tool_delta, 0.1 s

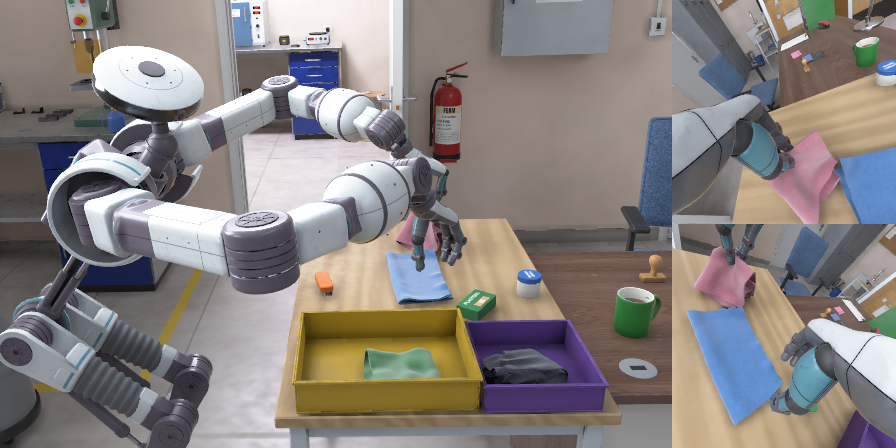R 209 653 1403, -4 100 -4, 81 6 58, 64, tips 21 16 153, 29 100 155, 6 100 154. L 247 637 1725, 4 99 -10, -98 2 -20, 0, tips 23 -38 153, 31 -58 154, 6 -56 152. Base. Camera 757, -1 37 93, 100 3 0

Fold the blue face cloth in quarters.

R503498494497501517501t500500500i500500500m500500500 L503496498499503510500t501470490i498516492m501505497 B500500500
